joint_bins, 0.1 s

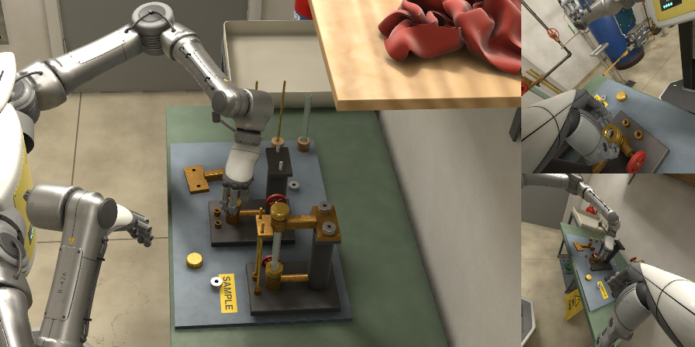R joints 44 89 15 131 -63 93 -153, 313 -260 298, 0 0 -100, 79 61 0, 104, tips 9 -10 133, 25 112 135, 7 113 135, -11 113 131. L joints 90 52 -76 102 127 -61 -50, 583 48 97, 0 0 -100, 34 94 0, 32, tips 14 -25 134, 26 -73 136, 7 -74 135, -11 -47 60. Torso joints 627. Base. Camera 385 -1308 1472, 14 72 -68, 99 -14 5

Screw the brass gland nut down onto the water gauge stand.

128 128 128 128 128 128 128 255 128 128 128 128 128 128 128 128 128 128 128 128 128 128 128 128 128 128 128 83 128 128 128 128 127 128 128 127 128 128 128 128 128 128 128 128
